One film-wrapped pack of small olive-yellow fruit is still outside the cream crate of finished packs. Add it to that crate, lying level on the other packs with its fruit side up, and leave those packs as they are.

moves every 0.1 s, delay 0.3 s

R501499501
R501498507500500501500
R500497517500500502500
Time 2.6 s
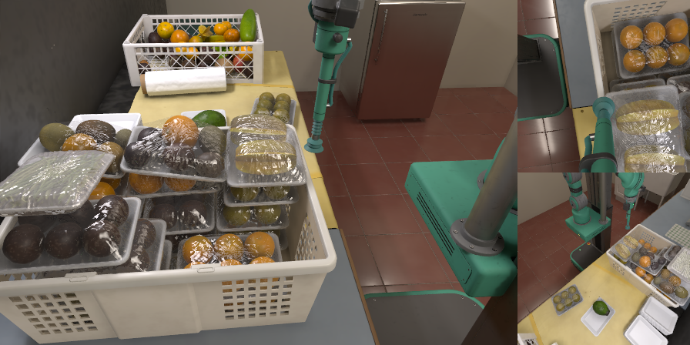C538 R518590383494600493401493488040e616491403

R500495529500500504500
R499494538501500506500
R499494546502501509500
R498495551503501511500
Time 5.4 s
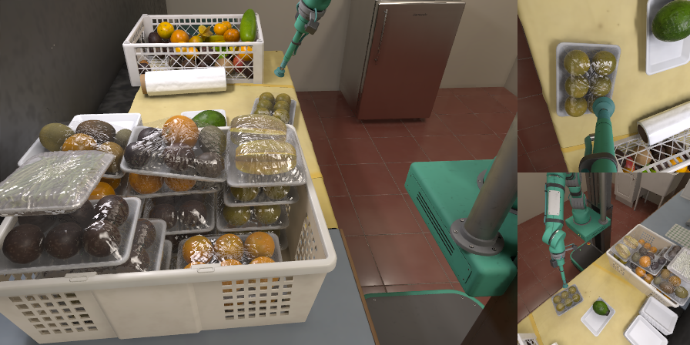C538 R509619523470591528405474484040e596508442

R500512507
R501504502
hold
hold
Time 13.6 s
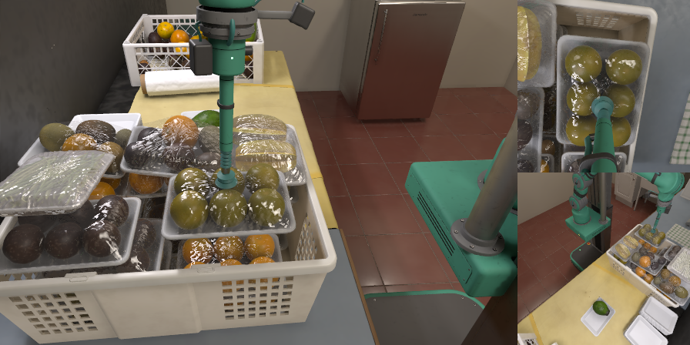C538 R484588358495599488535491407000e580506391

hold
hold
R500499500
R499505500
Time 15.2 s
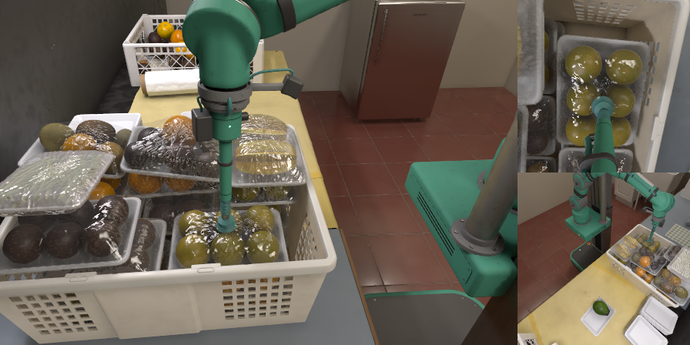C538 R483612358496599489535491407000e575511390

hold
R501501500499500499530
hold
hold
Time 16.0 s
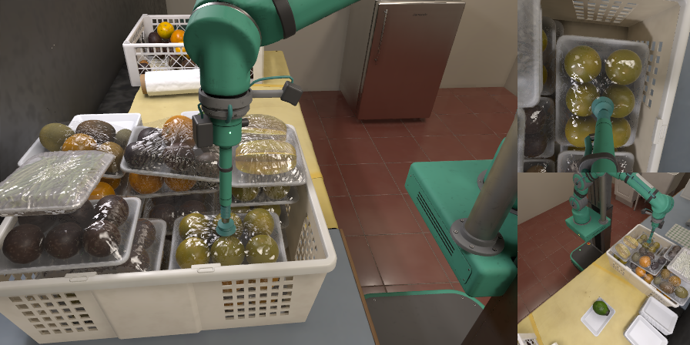C538 R482614358496599489535491407040e575512390

R501490501
R502481501500500502500
R504469502500500506500
R508462503499500510500
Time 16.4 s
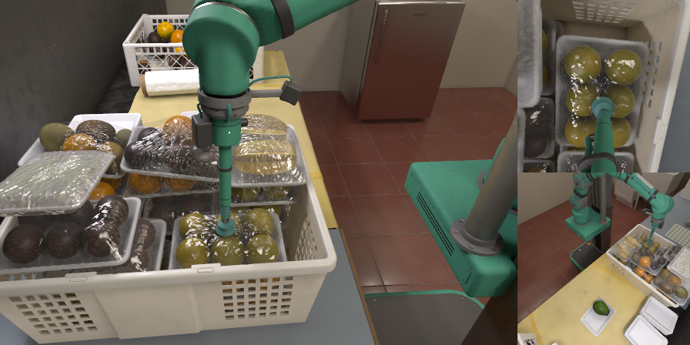C538 R482612358497599489535491407040e576511390

R511461504498501513500
R513464505498501515500
R517467505498501515500
R520469507498501515500
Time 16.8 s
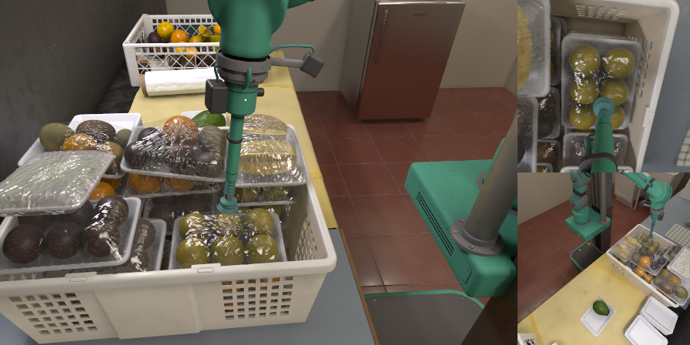C538 R485598359482598487536494407040e590502393

R523470508498501515500
R527472509498500514500
R528477509499500511500
R524483508499501507500
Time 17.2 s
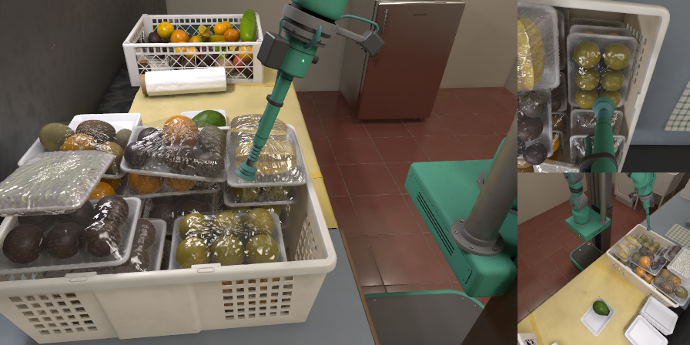C538 R495582362457589484535500406040e615493400

R516489505499500504500
R508495503500500501500
hold
R500499500
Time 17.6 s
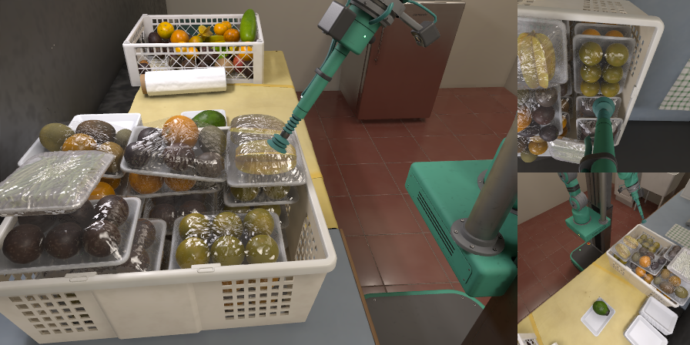C538 R503576365448583483535502406040e634491405

hold
hold
hold
R502499500
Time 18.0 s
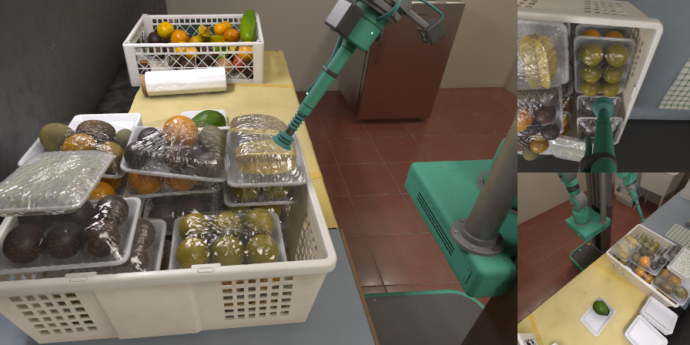C538 R504576365448584483534502406040e634491405

hold
hold
hold
hold
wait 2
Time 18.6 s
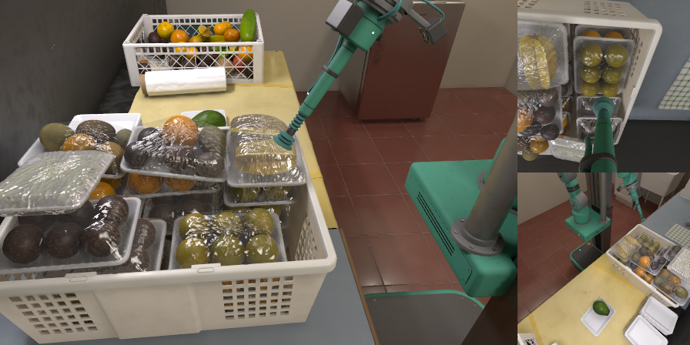C538 R504576365448584483534502406040e634491405

hold
hold
hold
hold
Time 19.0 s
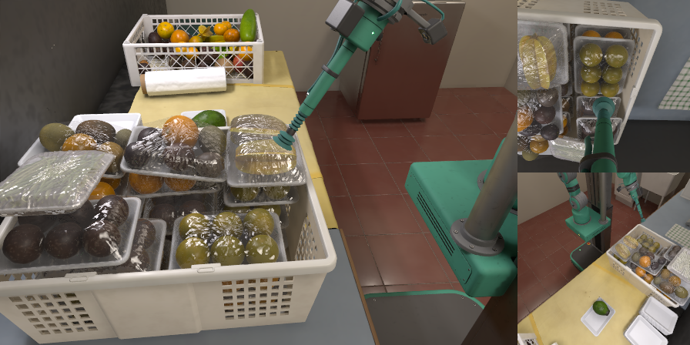C538 R504576365448584483534502406040e634491405

hold
hold
hold
hold
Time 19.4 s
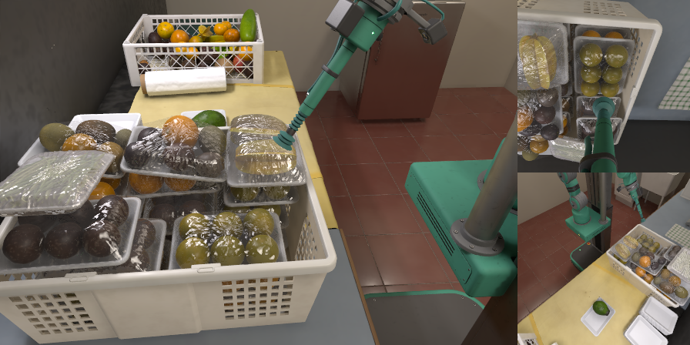C538 R504576365448584483534502406040e634491405

done
